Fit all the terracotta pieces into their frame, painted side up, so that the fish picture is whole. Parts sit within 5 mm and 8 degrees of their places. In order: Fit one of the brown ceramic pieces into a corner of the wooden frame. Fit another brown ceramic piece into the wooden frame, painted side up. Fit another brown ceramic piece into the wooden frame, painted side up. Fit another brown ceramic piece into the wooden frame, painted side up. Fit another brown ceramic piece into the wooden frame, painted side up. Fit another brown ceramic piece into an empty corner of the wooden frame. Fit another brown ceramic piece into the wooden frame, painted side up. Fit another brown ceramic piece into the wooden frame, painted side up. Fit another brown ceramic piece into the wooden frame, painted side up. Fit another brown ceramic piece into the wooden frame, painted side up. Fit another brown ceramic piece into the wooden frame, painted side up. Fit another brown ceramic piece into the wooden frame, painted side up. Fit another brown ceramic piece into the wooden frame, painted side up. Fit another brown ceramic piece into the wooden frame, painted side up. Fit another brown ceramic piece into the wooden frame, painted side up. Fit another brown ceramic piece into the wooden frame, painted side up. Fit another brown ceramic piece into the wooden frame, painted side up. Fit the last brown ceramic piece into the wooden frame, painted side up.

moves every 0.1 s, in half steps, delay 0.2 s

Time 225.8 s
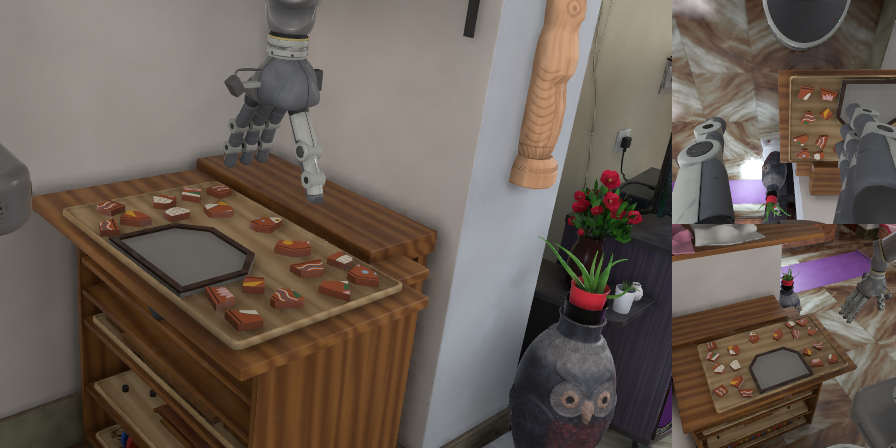C522 R489591529500600500437500578152t500408676i530590678m500590678r470590678e411467503

hold
Ri500503499r500503499
Ri500513494r500513494
Ri500520490r500520490
Ri500528483r500528483
Ri500522485r500522485
Ri500512491r500512491
Ri500506495r500506495
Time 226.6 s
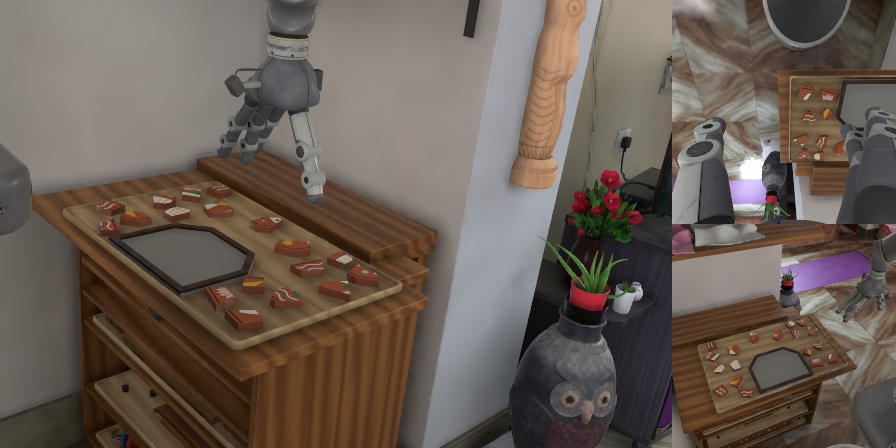C522 R489591529500600500437500578152t500407676i530615665m500590678r470615665e411467503

Ri500503497r500503497
Rt500501500m500499500
R500502500500498500500t500509500i500502498m500491500r500502498
R500506500500492500500t500512500m500488500
R500514500500480500500t500511499m500489499
R500524500500466500500t500509499m500490499
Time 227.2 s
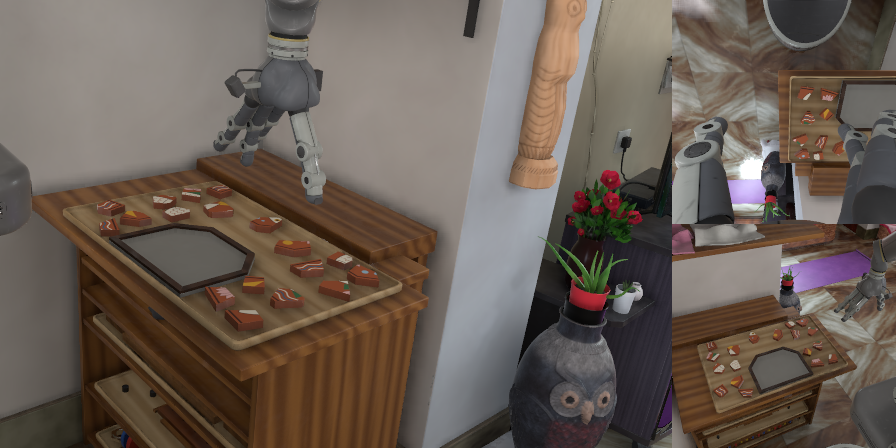C522 R489592529500600500436500577148t500412677i530621660m500584679r470621660e411467504

R500528500500456500500t500508500m500489500
R500530500500454500500t500507500m500488500
R499524498500464500500t500507500m500488500
R500514500500478500500t500507500m500488500
R500506500t500507500m500488500
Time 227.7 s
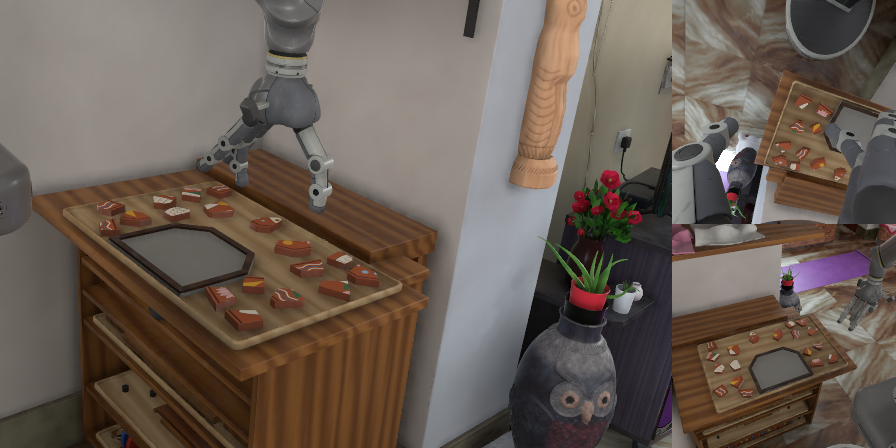C522 R489599529500600500413500549117t500426676i530622660m500566678r470622660e415468504

R500502500502498499500t500508500m500488500
Rt500509500m500495500
R500498500500500500500t500509500m500495500
Rt500510499m500497500
Rt500510499m500497500
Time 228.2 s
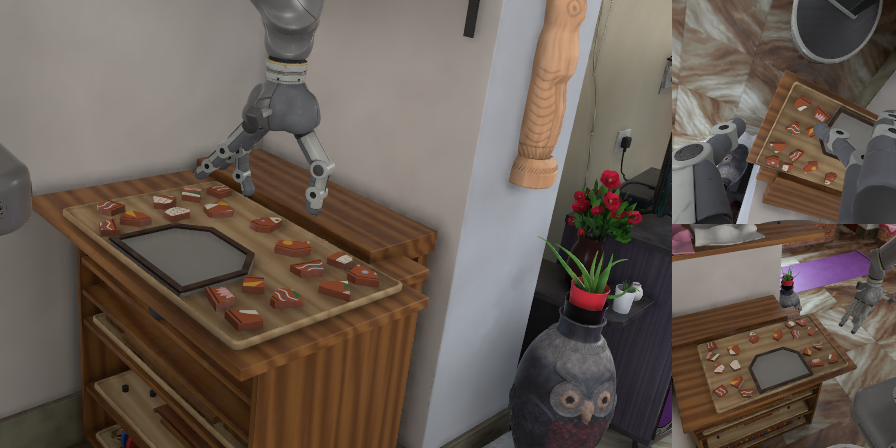C522 R489600529500600500410500543092t500436676i530622660m500551678r470622660e416469504

R500502500t500510500
R500506500t500502500i500502498m500491499r500502498
R500516500t500502500i500503497m500499500r500503497e499516503
R500530500t500505500i500502498m500494500r500502498e496532501
R498542501t500503500i500505496m500504501r500505496e498542501
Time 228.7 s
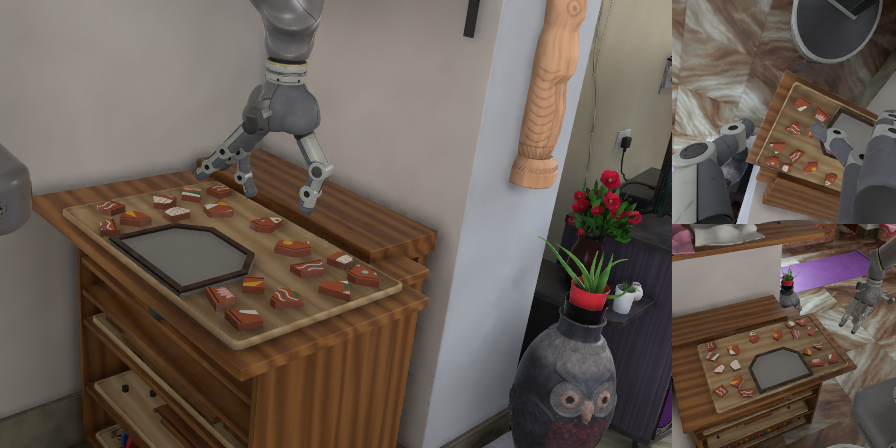C522 R489601529500600500410500543075t500447676i530621660m500545678r470621660e417469504

R499548498m500503500e503544501
R499550498i500503497r500503497e505544502
R500546500e503542501
R500540500e500540500
R500538500e500540500
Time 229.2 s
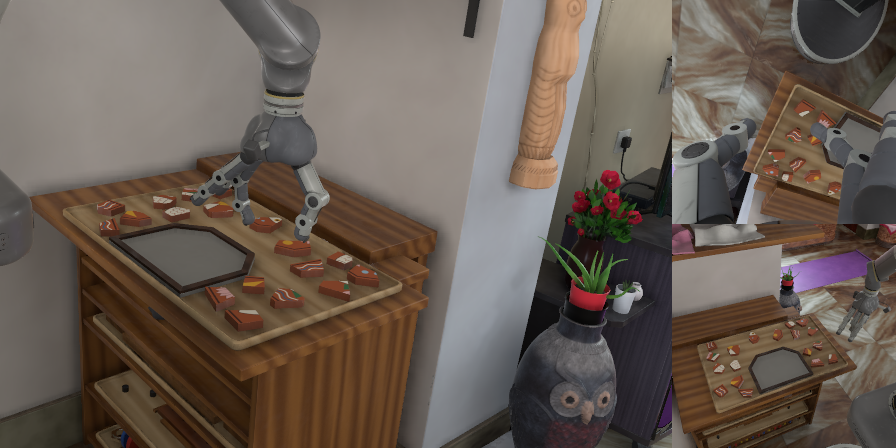C522 R489614529500600500410500543075t500450676i530625657m500548678r470625657e417480505

R500536500e499540498
R500538500e499540498
R500542500e500540500
R500542500e500540500
R500538500e498540501
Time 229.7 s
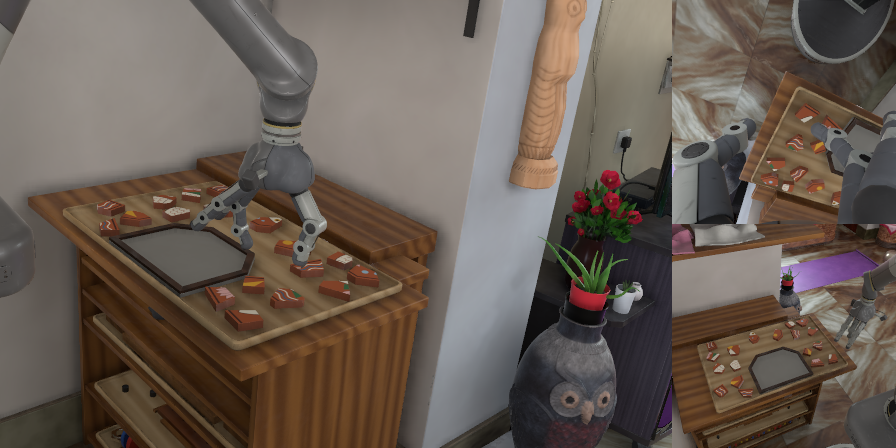C522 R489624529500600500410500543075t500450676i530624657m500548678r470624657e417491505

R500538500e498540501
R500540500e500540500
R500538500e499540498
R500528500e492536495
R500514500e492522496
